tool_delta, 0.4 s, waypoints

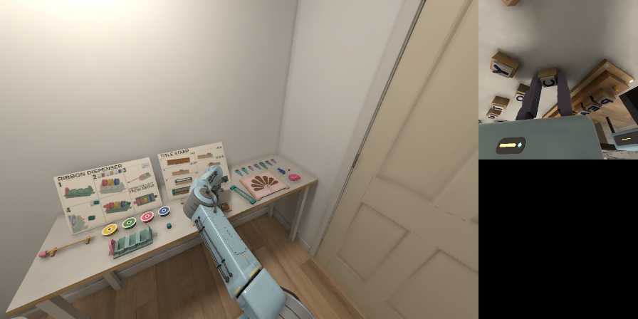R -141 709 733, 1 100 -1, 94 -1 -33, 26. Camera 730, 0 50 86, 100 0 0

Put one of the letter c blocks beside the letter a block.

R493500455500500479494
